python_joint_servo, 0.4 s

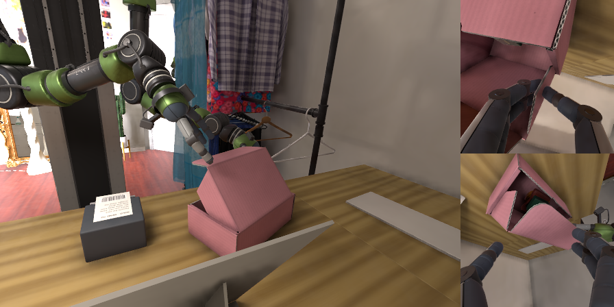R joints -42 14 96 -26 -70 -92, 534 181 1026, 23 56 -79, -86 50 10, 101, tips 0 -60 145, 12 58 146, -12 58 146. L joints 30 -15 96 0 -16 -94, 530 373 925, 90 -23 -36, 15 96 -22, 0, tips 0 15 144, 12 1 144, -12 -2 145. Torso joints 742. Base. Camera 950 -77 1174, -74 59 -32, 61 79 4
right.servo_j([-0.739, 0.240, 1.680, -0.452, -1.216, -1.606])
right.gripper.move(0.101)
right.move_thumb(0.000, -0.060, 0.145)
right.move_index(0.012, 0.058, 0.146)
right.move_middle(-0.012, 0.058, 0.146)
left.servo_j([0.515, -0.262, 1.676, 0.008, -0.272, -1.649])
left.gripper.move(0.000)
left.move_thumb(0.000, 0.015, 0.144)
left.move_index(0.012, 0.001, 0.144)
left.move_middle(-0.012, -0.002, 0.145)
torso.move(0.742)
base.move(0.000, 0.000, 0.000)

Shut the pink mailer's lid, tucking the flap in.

right.servo_j([-0.652, 0.472, 1.424, -0.155, -1.284, -2.002])
left.servo_j([0.516, -0.262, 1.675, 0.022, -0.271, -1.664])
left.move_thumb(0.000, 0.002, 0.139)
left.move_index(0.012, 0.021, 0.130)
left.move_middle(-0.012, 0.003, 0.143)
